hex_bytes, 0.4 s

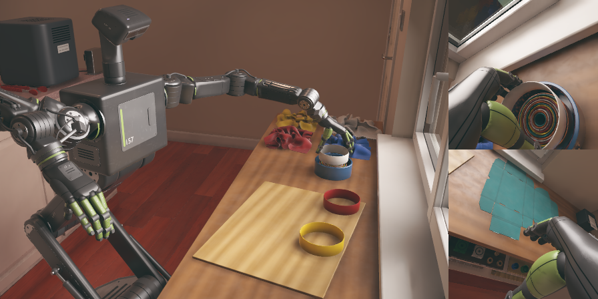R -290 492 797, 0 100 0, 87 0 -50, 96, tips 15 -12 123, 21 106 124, 4 106 125, -13 107 122, -28 104 102. L 407 635 1523, 1 100 -1, -100 1 1, 96, tips 15 13 123, 21 -106 124, 4 -105 125, -13 -100 122, -27 -97 105. Base. Camera 728, 0 38 92, 100 1 0

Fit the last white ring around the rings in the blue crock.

8008008008008008000008008008008008008008008008008008008008008008008047F39147EF8547FF12A800800800800800800800800800800800800800800800800800800
